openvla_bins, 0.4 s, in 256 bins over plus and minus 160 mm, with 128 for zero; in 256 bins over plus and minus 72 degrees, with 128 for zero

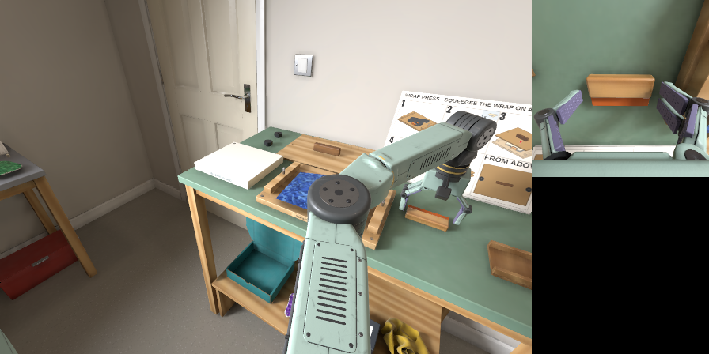R 441 97 665, 8 79 61, -82 -29 48, 113. Base. Head 34 31. Camera 454, 0 -85 -52

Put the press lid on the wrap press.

123 112 96 123 98 108 190 128 128 128 128 128
